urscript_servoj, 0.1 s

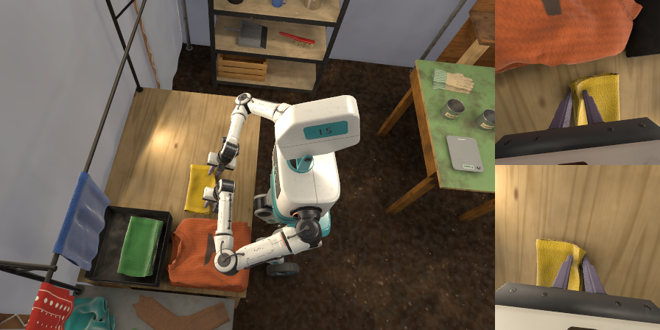R joints 50 42 -68 128 -135 99 171, 399 -159 819, 30 -3 -95, -95 11 -30, 26. L joints 72 19 -92 111 55 -88 -4, 414 10 819, 30 -4 -95, 95 -12 30, 27. Torso joints 342. Base. Camera 341 550 2304, -7 -45 -89, -100 4 6
servoj([0.8671, 0.7367, -1.1926, 2.2310, -2.3584, 1.7260, 2.9815]) # right
rq_move(203) # right
servoj([1.2621, 0.3234, -1.5974, 1.9418, 0.9520, -1.5376, -0.0700]) # left
rq_move(201) # left
set_torso([0.342])
set_base([0.000, 0.000, 0.0000])

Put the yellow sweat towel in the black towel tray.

servoj([0.8545, 0.7404, -1.2173, 2.2526, -2.4357, 1.7175, 3.0025]) # right
rq_move(207) # right
servoj([1.2547, 0.3244, -1.6231, 1.9645, 0.8780, -1.5304, -0.0369]) # left
rq_move(209) # left
set_base([0.000, 0.000, 0.0001])
